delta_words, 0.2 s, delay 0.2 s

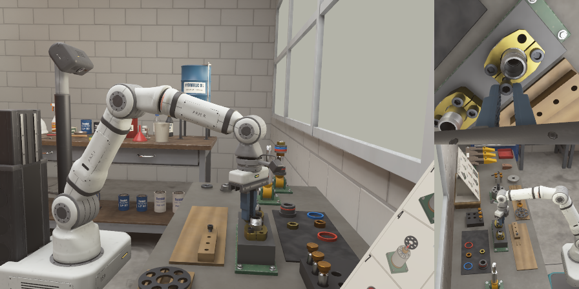R 89 291 850, 1 100 2, -69 3 -73, 15. Base. Camera 397, 0 13 99, 100 -2 0

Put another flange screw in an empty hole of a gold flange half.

R down 13 tipaway 0 close 6 B500500500
